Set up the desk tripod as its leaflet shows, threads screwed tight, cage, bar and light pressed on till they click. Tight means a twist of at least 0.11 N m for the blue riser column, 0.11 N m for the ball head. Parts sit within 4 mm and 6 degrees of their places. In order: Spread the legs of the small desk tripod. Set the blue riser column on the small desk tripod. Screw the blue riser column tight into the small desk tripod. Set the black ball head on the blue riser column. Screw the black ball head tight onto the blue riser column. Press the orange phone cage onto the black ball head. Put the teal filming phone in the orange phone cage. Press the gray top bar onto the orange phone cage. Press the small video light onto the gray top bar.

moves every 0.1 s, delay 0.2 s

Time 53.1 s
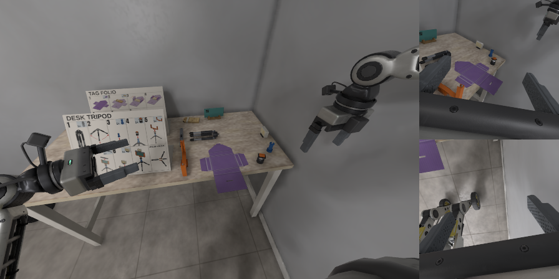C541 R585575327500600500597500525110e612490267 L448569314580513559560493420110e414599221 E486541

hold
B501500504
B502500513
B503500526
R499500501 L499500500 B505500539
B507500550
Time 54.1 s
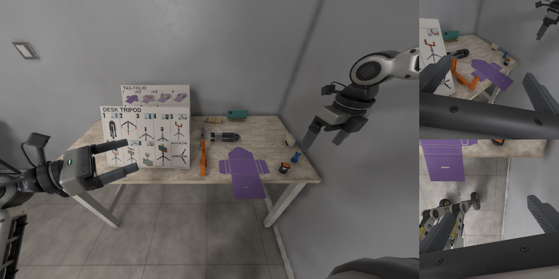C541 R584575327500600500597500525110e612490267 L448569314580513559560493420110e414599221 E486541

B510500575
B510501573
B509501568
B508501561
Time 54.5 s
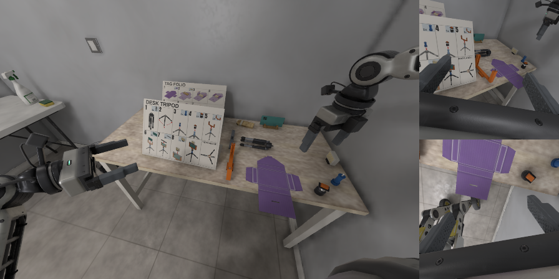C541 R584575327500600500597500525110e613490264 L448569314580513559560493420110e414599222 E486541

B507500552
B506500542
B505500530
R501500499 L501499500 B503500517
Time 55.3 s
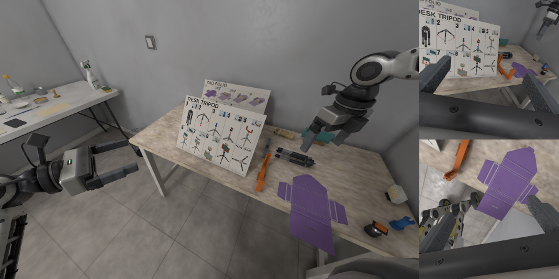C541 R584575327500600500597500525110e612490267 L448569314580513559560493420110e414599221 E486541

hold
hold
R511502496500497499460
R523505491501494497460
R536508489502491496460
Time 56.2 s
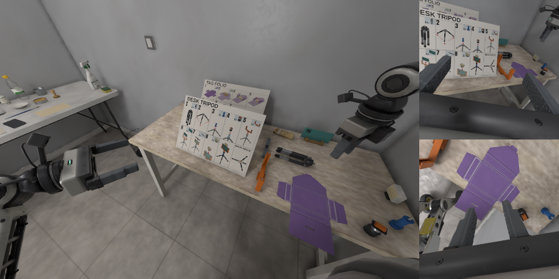C541 R607581322508600505589490544040e616492258 L448569314580513559560493420110e414599221 E486541

R531520513504484493500e507512505
R523522520504484494500e507517511
R515524526504484494500
R507526534505484494500
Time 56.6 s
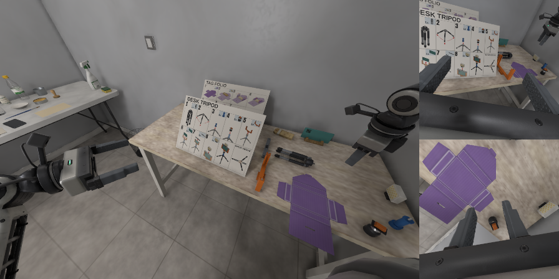C541 R618589328515598512577481561040e619498260 L448569314580513559560493420110e414599221 E486541

R501526539506485495500
R497521531504490496500
R495514522503494498500
R495510518502496499500
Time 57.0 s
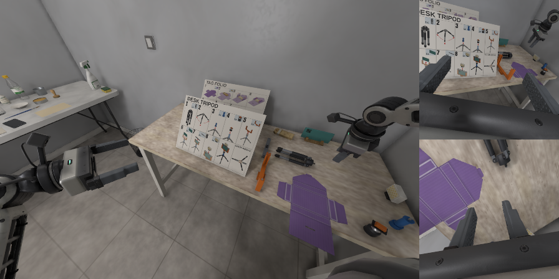C541 R619600343518596522560471575040e623513267 L448569314580513559560493420110e414599221 E486541

R495510517502496499500
R495511517502496499500
R497512518502496499500
R496516520502497498500
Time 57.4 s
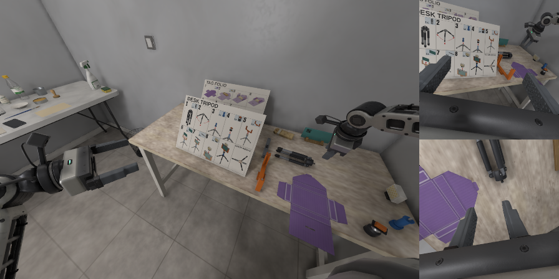C541 R617605350518595526555469578040e625534268 L448569314580513559560493420110e414599221 E486541

R491516525502496498500
R489520527502495499500
R490527531503495499500
R491530530503495498500
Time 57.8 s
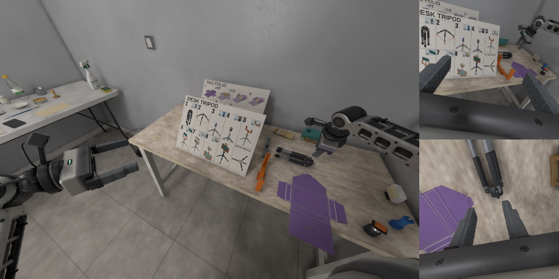C541 R615612360518594529550466580040e619557273 L448569314580513559560493420110e414599221 E486541

R494527523502496498500
R499519513501497499500
R501509505
hold
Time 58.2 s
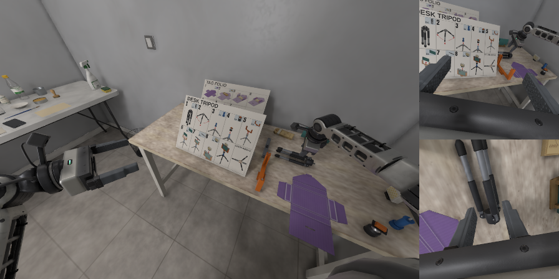C541 R612623369518593532544463582040e610566280 L448569314580513559560493420110e414599221 E486541

hold
hold
hold
R502508503
R504516507501500500500
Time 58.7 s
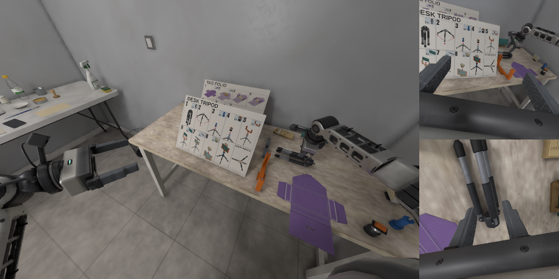C541 R612624370518593533544463582040e610566280 L448569314580513559560493420110e414599221 E486541

R505521508
R504521508
R503518506
R502513505
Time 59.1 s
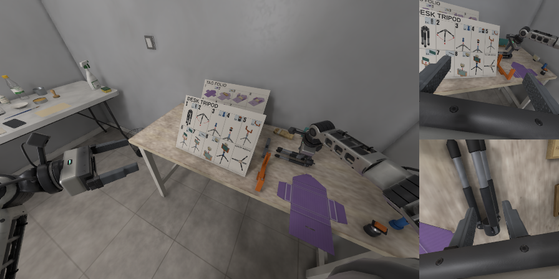C541 R614632373518593533544462582040e606570283 L448569314580513559560493420110e414599221 E486541

R502507502
hold
hold
R499500500500501500460
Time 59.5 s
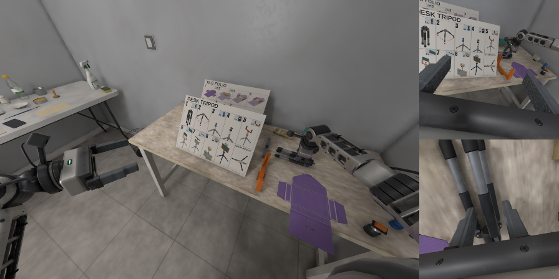C541 R615635374518593533544462582040e603571285 L448569314580513559560493420110e414599221 E486541

hold
hold
hold
hold
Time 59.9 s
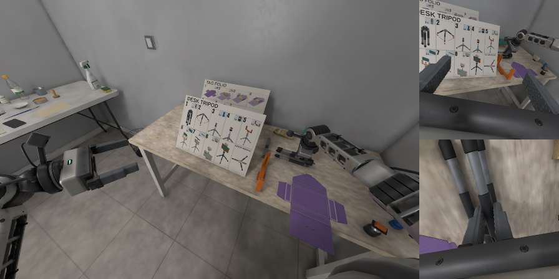C541 R614635374518593533544462581015e603571285 L448569314580513559560493420110e414599221 E486541

hold
R500487500
R499473498500502500500
R494461492500508500500
R485456484500512500500
R479456477500514500500
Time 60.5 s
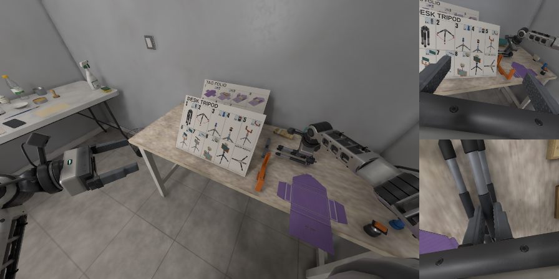C541 R613626373520593532549462579015e607568283 L448569314580513559560493420110e414599221 E486541

R474461472500515500500
R471465469500517500500
R470467467500518500500
R469469467500518500500
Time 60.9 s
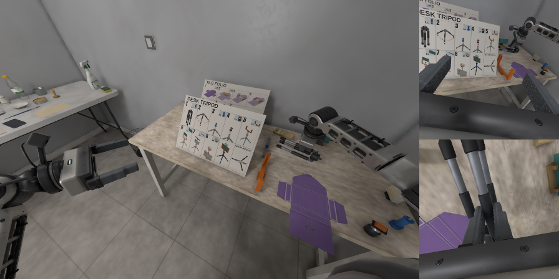C541 R602608361527592527565462566015e613563279 L448569314580513559560493420110e414599221 E486541

R468471466500518501500
R468473466500519501500e497497507
R469474467499519500500e498489512
R472477471499517500500e502479514
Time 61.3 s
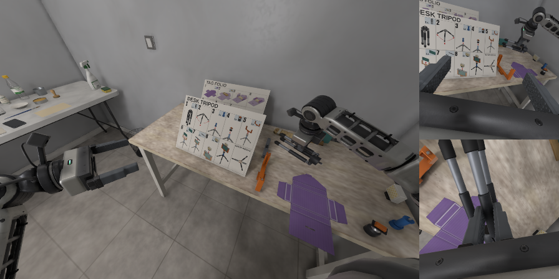C541 R589596346533592520581462545015e613563279 L448569314580513559560493420110e414599221 E486541

R475481475500515500500e505469514
R477483476500515500500e506460514
R478484476499514501500e502461514
R478485477499514501500e498466514
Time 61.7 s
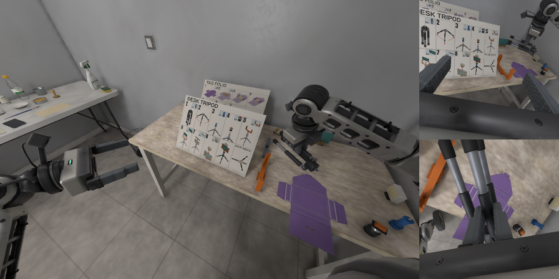C541 R578587334537592511589461525015e614550286 L448569314580513559560493420110e414599221 E486541

R477484476500515501500e494468515
R476483474500515500500e493468515
R474482473499516500500e490471515 Le499500501
R472481471499518500500e486473517 Le499499500
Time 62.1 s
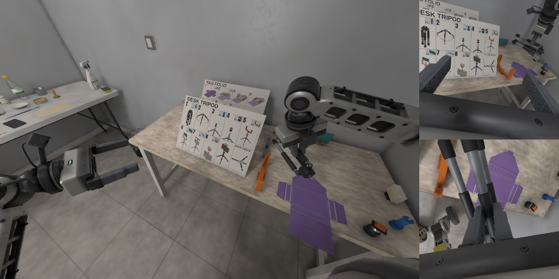C541 R569581325538593504592462508015e612536291 L448569314580513559560493420110e414599221 E486541

R469480468500519500500e483476518
R467479467500519500500e481475518
R466479466500519500500e478470517
R465479465500519501500e476463513
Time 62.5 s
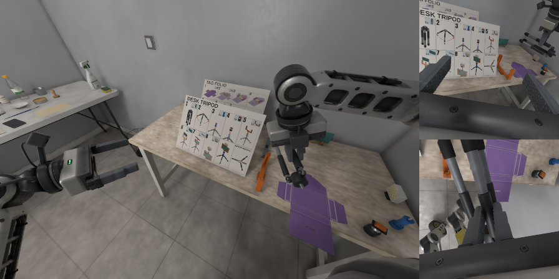C541 R557573312538592494591462484015e605525299 L448569314580513559560493420110e414599221 E486541

R465479465499520501500e474458509
R464479464499520500500e472461508
R462479463500520500500e470469509
R463480463500519500500e470474508
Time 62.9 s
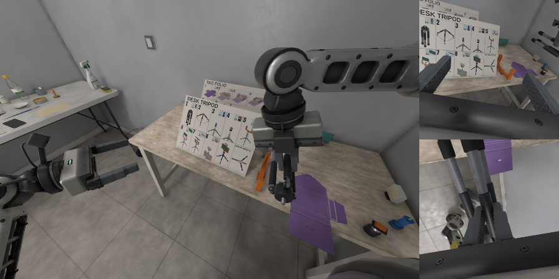C541 R543564297534593484583462458015e594509303 L448569314580513559560493420110e414599221 E486541

R466482467499518501500e473478505
R476487477499515501500e482484501
R486493488499511501500
R494497495500506501500
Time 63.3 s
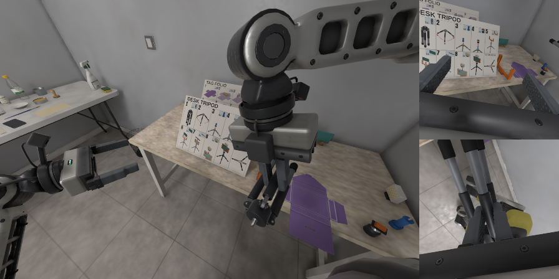C541 R528557282529593476569462438015e583500306 L448569314580513559560493420110e414599221 E486541

R498499499500502500500
R499499500
R499499500
B500500499
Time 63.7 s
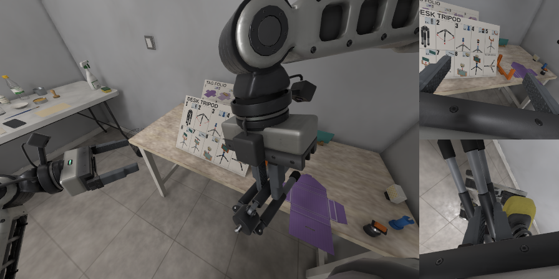C541 R526556280527593473564462433015e582499305 L448569314580513559560493420110e414599221 E486541

B501500492
B502500480
B503500467
L501500501 B505500455
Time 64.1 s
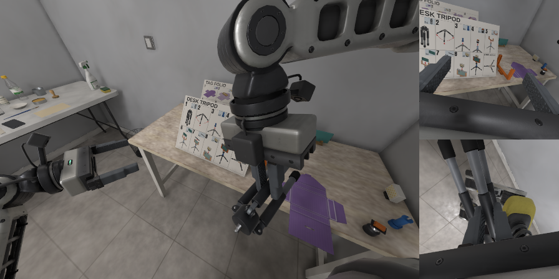C541 R526556280527593473564462433015e583499305 L448569314580513559560493420110e414599222 E486541

B506500445
R501500500 L501500501 B507499436
B507499430
B507500427
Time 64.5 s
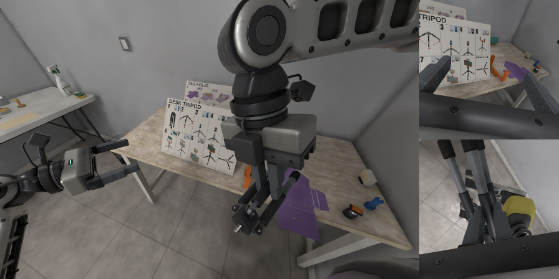C541 R526556280527593473564462433015e585499304 L448569314580513559560493420110e414599224 E486541

B507500426
B508499427
B507499430
B506500436
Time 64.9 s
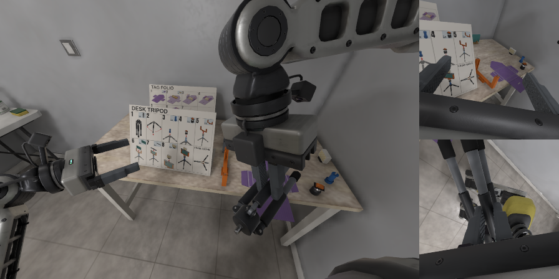C541 R526556280527593473564462433015e583499305 L449569314580513559560493420110e414599221 E486541

B506500444
B505500454
B504500466
L499500499 B502500479
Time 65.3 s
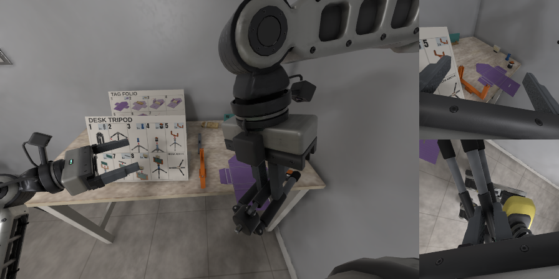C541 R526556280526593473564462433015e584499304 L449569314580513559560493420110e414599223 E486541

R499499500
L499500499
R499499500
hold
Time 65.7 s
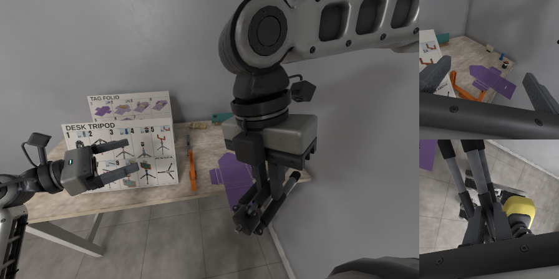C541 R526556280527593473564462433015e582499305 L448569314580513559560493420110e414599221 E486541

hold
R489499499498501504500 L490503492501502500460
R476500498496502508500 L479506484502504499460
R461500497494502510500 L467509479502506498460
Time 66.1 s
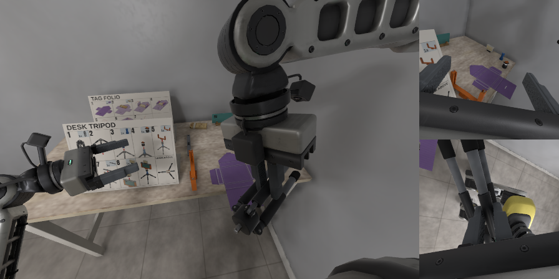C541 R524555280524593472564463433015e582499306 L447569313581512558559494419104e413599220 E486541

R450500498493503511500 L461510480503508498460
R445501501492503513500 L460510493505511498460
R444501503492504514500 L465508510506513497465
R446502506492504515500 L483503529505512496500e491489549
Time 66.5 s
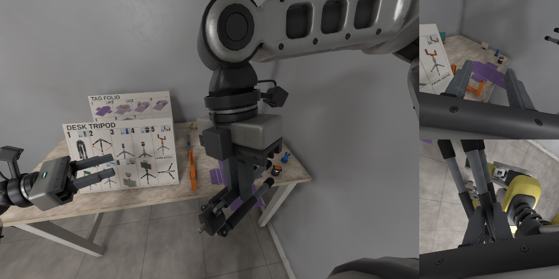C541 R507556279510592463567466434015e571502311 L433573306586508550551495414024e409596217 E486541

R448503508491504516500 L501499540504510497500e499489554
R452503510491504516500 L511498535502507499500e503491542
R456503511491504516500 L513498523501503500500
R460503512491504516500e490522507 L509499511500501500500
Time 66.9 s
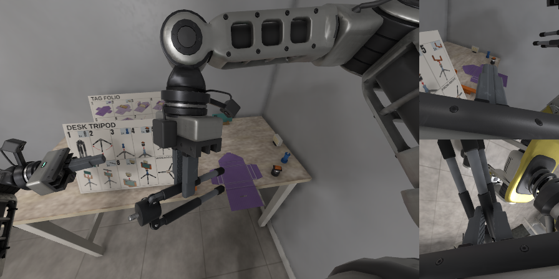C541 R482557281485585450570473434015e561509315 L428574319594501534534500406000e406591237 E486541

R463503514491504516500
R466503517491504516500
R469504518491504516500
R473504520491504516500
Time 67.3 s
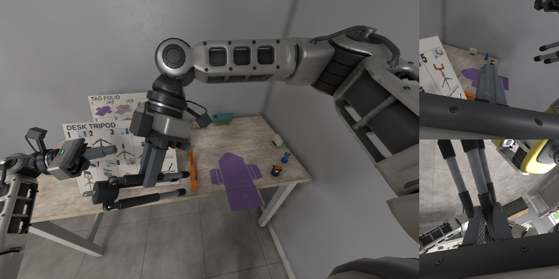C541 R465559288464571440572481433015e557521318 L430574322594500533533500406000e407591240 E486541

R475504521491504515500
R477505523490504515500
R480506525491504515500
R483506527491504515500
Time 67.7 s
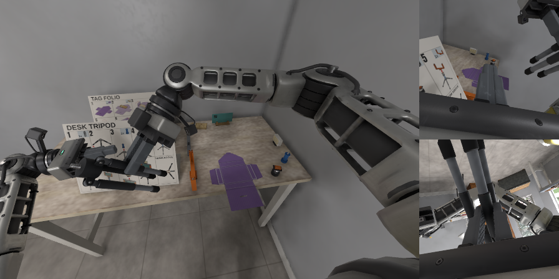C541 R454561297446552434572488431015e554535319 L430574322594501534534500406000e407591240 E486541

R486506529491504516500e489539494
R489507534490503516500e485542490
R493508537490503515500e480539487
R498509540491504515500e477531487
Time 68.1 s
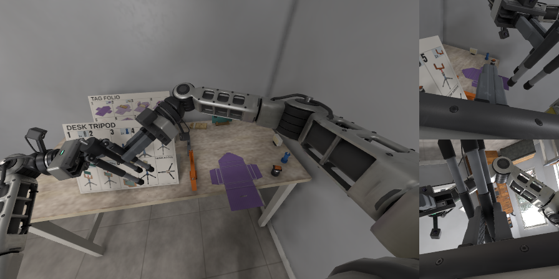C541 R447563310433528431570494429015e549552317 L430574322594501534534500406000e407591240 E486541

R502510540491504514500e473521488
R504507529493503511500e477512492
R503503515495502508500
R502500506
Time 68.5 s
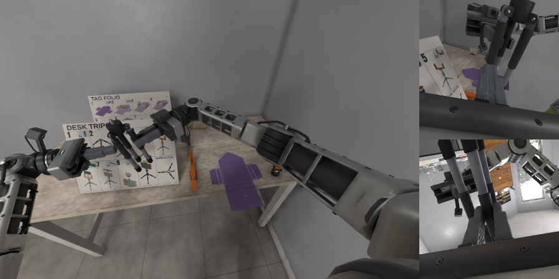C541 R447567325426506433567498426015e539562311 L430574322594501534534500406000e407591240 E486541

R501499502499500501500
hold
hold
hold
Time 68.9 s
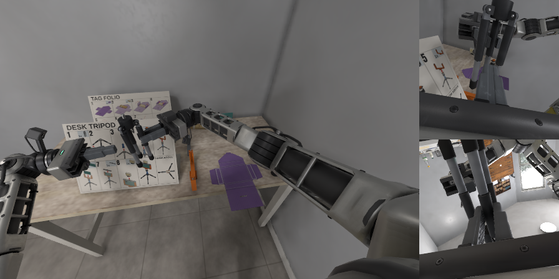C541 R448568328425500433567499426015e537562311 L430574322594501534534500406000e407591240 E486541

hold
L510500503500500499500
L519501506
R500500500500500501500 L523501508
L522500507
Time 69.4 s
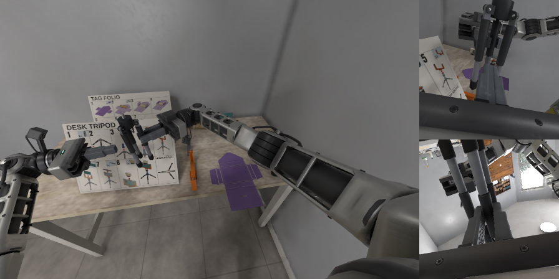C541 R448568328426500433567499426015e537562311 L433574323594500534534500406000e409592241 E486541

L520500507
L517500506
L510500503
L503500501500500500525
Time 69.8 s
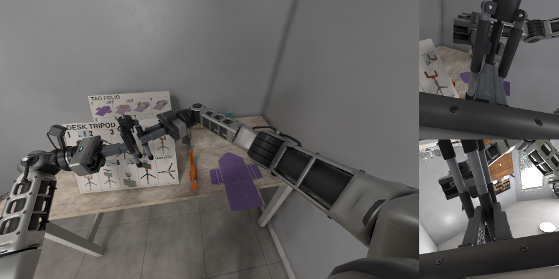C541 R448568328426500433567500426015e537562311 L443574327594500533533500406000e413593242 E486541

L498500499
L495499498500500499536
L494499498
L494499498500500500522
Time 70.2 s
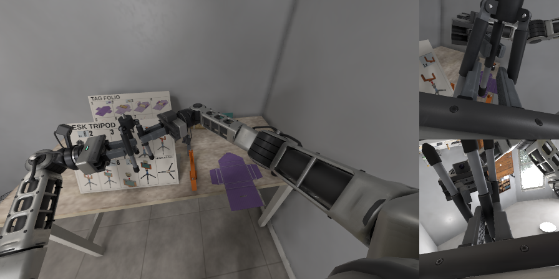C541 R448568328425500433567500425015e537562311 L443574327594499534534500406048e413593242 E486541

L493497498
L494495498500500500519
L493493498
L494493498500501500512
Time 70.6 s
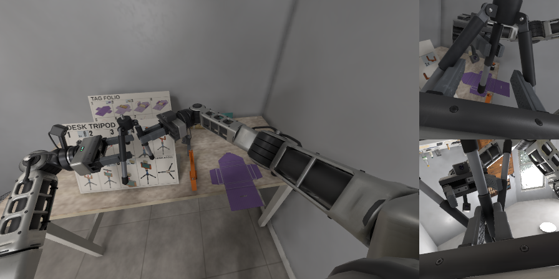C541 R448568328425500433567500425015e537562311 L440573326594499534534500406084e411593242 E486541

L495493498
L496494499
hold
R501500499500499499500 L499497500
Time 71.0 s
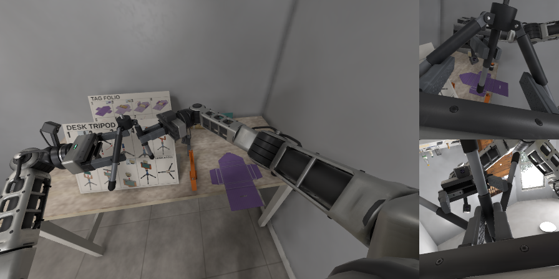C541 R448568328425499434566500425015e537562311 L438570325595499533533499405100e410591242 E486541

R503501500501499495500
R505501501503499491500
R506500501504499487500
R507500501505499484500
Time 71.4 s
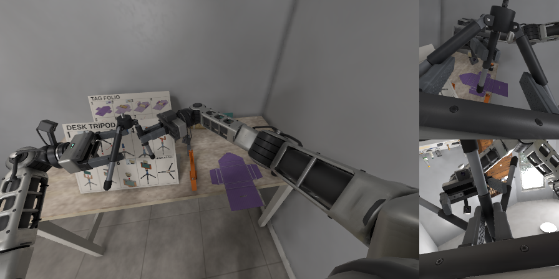C541 R449568328425506434566497425015e539561312 L438569325594499533533499406100e409591242 E486541

R508500502506499483500 L500500500
R509500502506500483500
R508498502505500483500
R508497502505499483500
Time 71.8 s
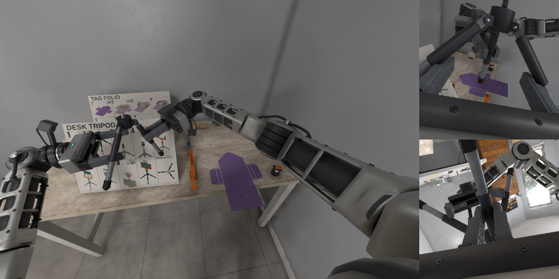C541 R452568329430530435564488425015e543554315 L438570325595499533533499405100e409591242 E486541

R508497502505499483500
R508497502505500483500
R507496502506500483500e494475504
R506496502506499484500e493476501
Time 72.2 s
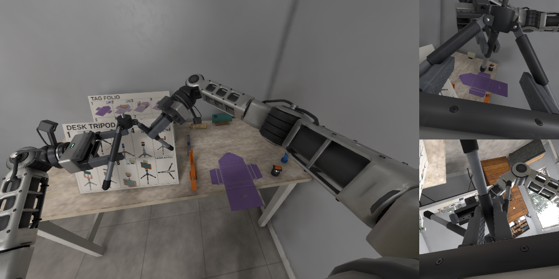C541 R456566330441552439560478423015e543545317 L438570325595499533533499405100e409591242 E486541

R505496501504499487500e492480500
R506499502502500490500e494487500 L499499500500499500500
R505500502
R503501501501500497500 L498499500
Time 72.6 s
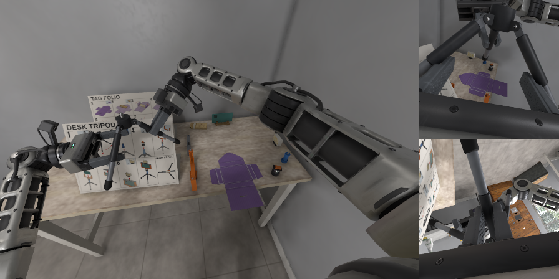C541 R457565331452566442556472422015e540536318 L438570325595499533533499405100e410591242 E486541

hold
hold
R510495492 L485499495501500500490
R519487482 L471499491501500500490
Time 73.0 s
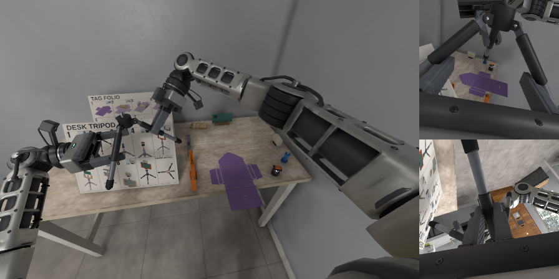C541 R457564331453567443556472422015e540536318 L438570325594500533533499406100e410591242 E486541

R527479474 L463499488500499500470e487493495
R531474469 L462500486499499501500e487493494
R534473467 L466503487498496505500
R534473466 L473505490496492510500
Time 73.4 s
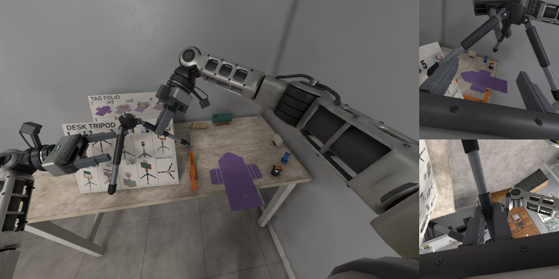C541 R467559322454568443555472421015e556535319 L426569321594499533533499406061e404589240 E486541

R534473466 L481508492495489513500
R534472466 L486508493494489513500
R534473466 L489508494493489513500
R533474467 L490508495493488513500
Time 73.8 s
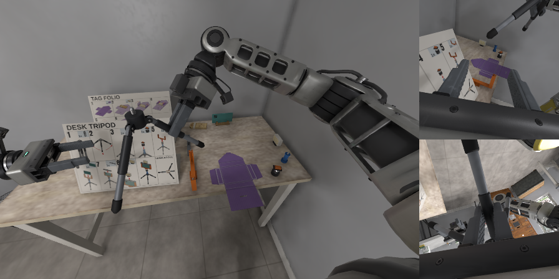C541 R482548308454568443555472421015e574532317 L415572317588516544545499411060e398587231 E486541

R530478472499497501500 L492508495492489512500
R526485479499493501500e518495492 L493508494492489512500
R524497490499487501500 L492508495491488512500
R523508501499483501500 L492507495491489511500
